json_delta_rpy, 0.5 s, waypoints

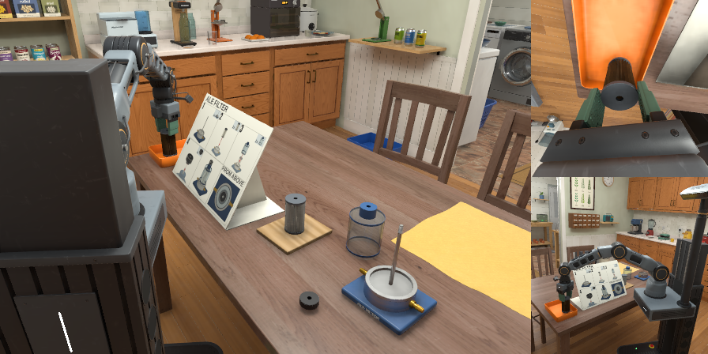R 660 -39 874, 1 0 -100, -66 -75 -1, 52. Base. Camera -720 -301 1358, 89 -6 -45, -7 -100 0

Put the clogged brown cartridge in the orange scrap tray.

{"arm": {"position": {"x": 0.2, "y": -0.7, "z": -23.3}, "rotation": {"roll": 0.0, "pitch": -0.3, "yaw": -0.1}, "grip": 0.81}}
